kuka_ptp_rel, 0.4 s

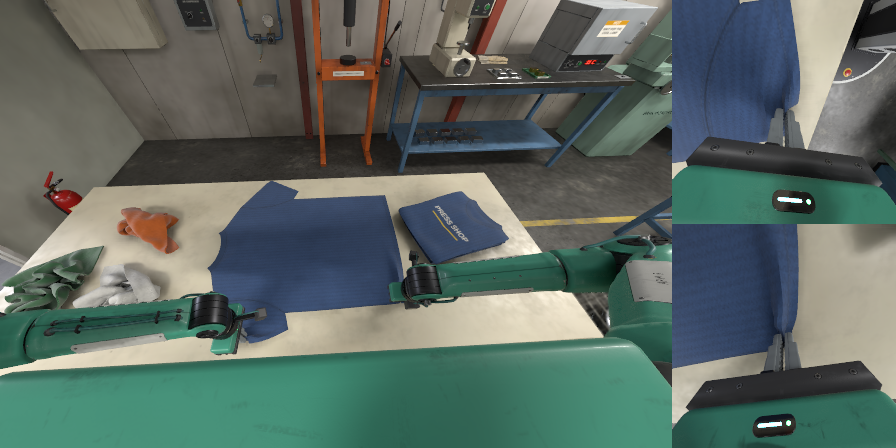R joints 59 54 -108 127 -144 69 -92, 377 -222 819, 19 0 -98, 0 -100 0, 4. L joints 45 63 -97 133 41 -72 -10, 285 258 820, -1 0 -100, -100 -1 1, 4. Torso joints 739. Base. Head -3 52. Camera 128 -4 1524, 62 -3 -78, -5 -100 0

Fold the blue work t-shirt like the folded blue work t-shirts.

R: PTP_REL {A1 3.83, A2 0.13, A3 1.77, A4 -0.85, A5 10.47, A6 0.69, A7 -4.99}
R: GRIP(4.1)
L: PTP_REL {A1 5.01, A2 1.00, A3 3.63, A4 1.43, A5 9.82, A6 -3.37, A7 -3.51}
L: GRIP(4.3)
